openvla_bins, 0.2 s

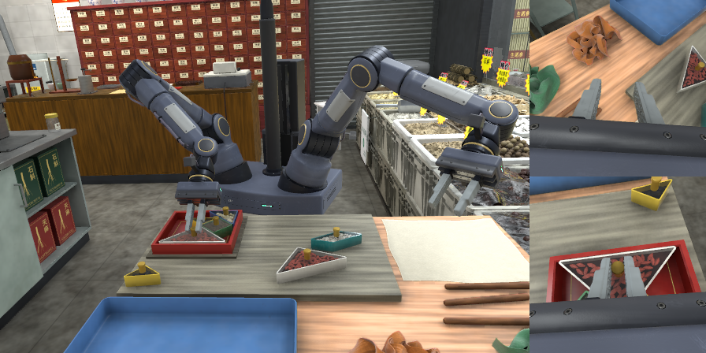R -179 129 1024, -6 88 -48, -99 1 14, 15. L 352 55 788, -59 76 -27, -64 -23 74, 40. Camera 538, -5 -94 -34

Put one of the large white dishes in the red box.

129 128 129 128 128 128 94 128 128 128 128 128 128 94
